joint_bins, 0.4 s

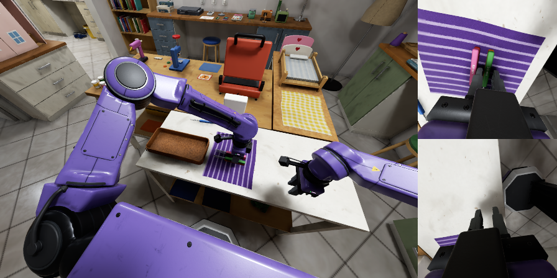R joints 136 60 39 134 77 82 -52, 368 -220 85, 0 0 -100, -100 -2 0, 24. L joints 117 10 54 98 -45 -68 3, 451 2 46, 0 0 -100, -100 -3 0, 23. Torso joints 669. Base. Camera 120 22 597, 57 18 -80, 31 -95 0

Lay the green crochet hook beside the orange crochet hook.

129 128 128 129 128 128 128 65 120 128 130 117 126 123 124 162 128 128 128 128
